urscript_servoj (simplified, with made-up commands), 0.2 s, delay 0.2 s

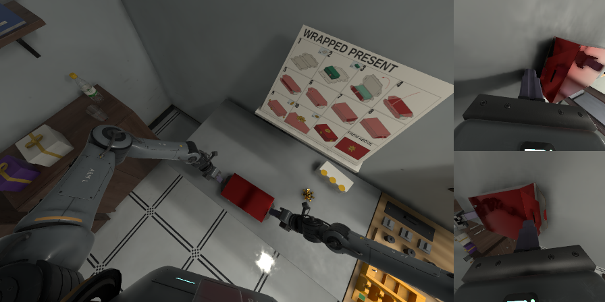R joints 55 65 -120 114 -6 -13 -47, 282 -199 74, 19 52 -84, -29 -78 -55, 0. L joints 66 28 -124 78 -25 15 -59, 385 97 18, -18 -50 -85, -29 -80 53, 0. Torso joints 582. Base. Camera 216 13 890, 37 9 -92, 24 -97 0
right: servoj([0.9610, 1.1268, -2.0901, 1.9967, -0.1114, -0.2267, -0.8125])
right: rq_move(255)
left: servoj([1.1461, 0.4960, -2.1613, 1.3662, -0.4378, 0.2606, -1.0266])
left: rq_move(255)
set_torso([0.582])
set_base([0.000, 0.000, 0.0000])

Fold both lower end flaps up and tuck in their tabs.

right: servoj([0.9178, 1.1038, -2.1407, 1.8694, -0.0364, -0.1444, -0.8619])
left: servoj([1.1471, 0.4913, -2.1601, 1.3580, -0.4403, 0.2658, -1.0261])
